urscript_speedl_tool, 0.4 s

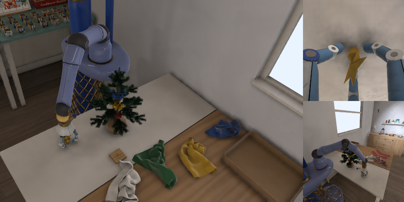R -310 1193 888, 0 100 0, 68 1 -73, 43, tips 0 -29 146, 26 15 147, -25 14 146. Base. Camera 1211, 9 68 72, 99 -13 0

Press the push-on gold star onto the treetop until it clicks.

speedl(in_tool([0.000, 0.000, 0.000, 0.00, 0.00, 0.00]), a=5)
rq_move(192)
set_thumb([0.000, 0.014, 0.000])
set_index([-0.010, -0.005, 0.000])
set_middle([0.008, -0.005, 0.000])
set_base([0.000, 0.000, 0.000])
